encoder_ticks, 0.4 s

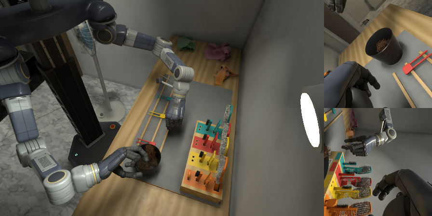R joints 28 47 -29 73 94 -74 -116, 625 -96 252, 72 51 -47, -37 86 35, 34, tips 15 22 124, 23 71 125, 6 71 125, -10 41 66, -21 39 60. L joints 50 67 -76 82 88 -69 -45, 543 172 134, 7 1 -100, -37 93 -2, 23, tips 15 -21 124, 15 -74 125, 7 -44 74, -10 -40 66, -22 -40 58. Torso joints 581. Base. Camera 815 -242 850, -40 49 -78, 75 66 4
2367,2582,1723,2875,3115,1210,724,34,15,22,124,23,71,125,6,71,125,-10,41,66,-21,39,60,2613,2814,1185,2979,3051,1268,1537,23,15,-21,124,15,-74,125,7,-44,74,-10,-40,66,-22,-40,58,581,0,0,2048

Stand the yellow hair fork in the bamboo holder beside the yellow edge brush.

2367,2582,1723,2875,3115,1210,724,34,15,22,124,23,71,125,6,71,125,-10,41,65,-21,39,60,2669,2789,1183,2846,3228,1055,1477,23,15,-20,124,15,-73,125,7,-44,74,-10,-41,66,-21,-39,60,581,0,0,2048
